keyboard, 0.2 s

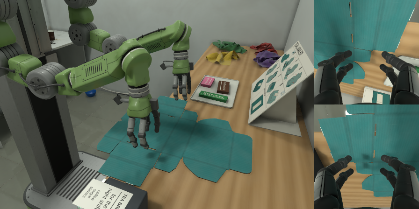R -26 438 541, 13 99 -5, 37 0 93, 69, tips 19 -43 147, 18 43 146, -18 43 146, -18 -43 146. L 119 434 824, 11 97 -21, 31 17 94, 70, tips 18 43 147, 18 -43 147, -18 -43 147, -18 43 147. Base. Camera 1317, 1 51 86, 100 -2 0

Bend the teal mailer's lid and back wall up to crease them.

R> a8 f1 w45 i1 j2 L> d9 r3 w1 k10 q4 j4 x1
